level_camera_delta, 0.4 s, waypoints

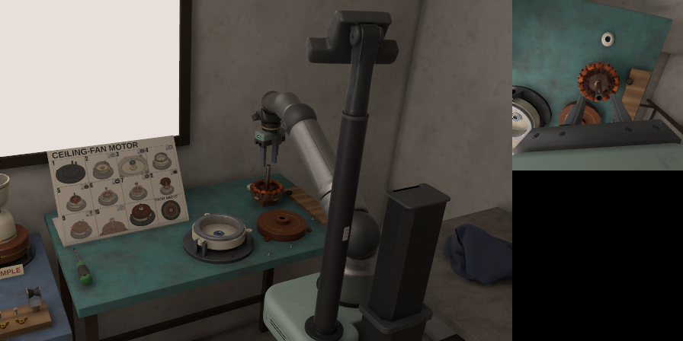R 95 775 1810, 1 100 -1, 73 0 68, 46. Camera 1748, 3 41 91, 100 -6 0

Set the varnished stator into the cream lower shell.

R502555502501500501500
